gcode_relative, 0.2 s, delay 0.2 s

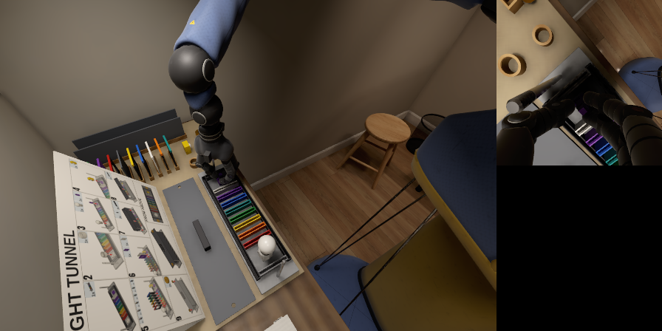R 580 -355 63, -2 -2 -100, -92 39 1, 11, tips 0 -18 176, 15 15 178, -15 16 178. Base. Camera 549 94 663, -9 -62 -78, -99 13 1

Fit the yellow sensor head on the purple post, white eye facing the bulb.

G91 G1 X0.1 Y-0.6 Z8.4 A0.0 B0.0 C0.0 S14.1
M100 (thumb) 0.0 -1.2 0.0
